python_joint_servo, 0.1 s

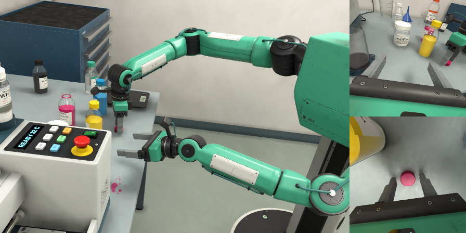R joints 55 79 -68 86 -96 78 34, 512 -625 22, -1 0 -100, -47 -88 1, 52. L joints 52 -19 -71 58 -154 19 18, 616 -415 93, 44 -86 -25, -89 -46 1, 96. Torso joints 543. Camera 1129 266 650, -64 -62 -46, -73 67 11
right.servo_j([0.963, 1.383, -1.184, 1.501, -1.671, 1.361, 0.595])
right.gripper.move(0.052)
left.servo_j([0.914, -0.323, -1.238, 1.004, -2.681, 0.328, 0.316])
left.gripper.move(0.096)
torso.move(0.543)

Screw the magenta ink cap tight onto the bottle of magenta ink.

right.servo_j([0.953, 1.379, -1.187, 1.496, -1.674, 1.345, 0.594])
